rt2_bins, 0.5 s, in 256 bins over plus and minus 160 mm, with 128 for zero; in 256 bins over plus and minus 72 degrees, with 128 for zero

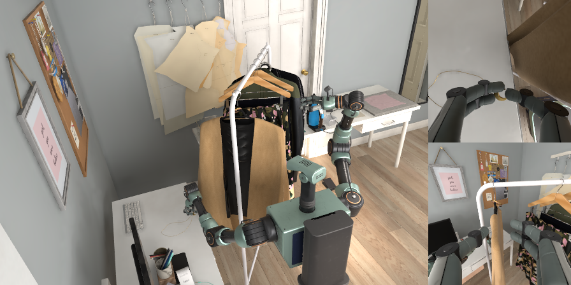R 404 -163 788, 58 80 -15, 81 -58 1, 36, tips 0 -27 145, 12 26 147, -12 26 147. L 643 422 79, 22 2 -97, -20 -98 -7, 7, tips 0 17 129, 12 -1 130, -12 -14 132. Camera -905 595 1545, 83 -19 -53, -28 -95 -10

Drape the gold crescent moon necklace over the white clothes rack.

0 128 128 171 128 128 128 182 128 128 128 128 128 128 128 128 128 128 128 170 128 128 128 255 128 128 128 128 128 128 128 128 128
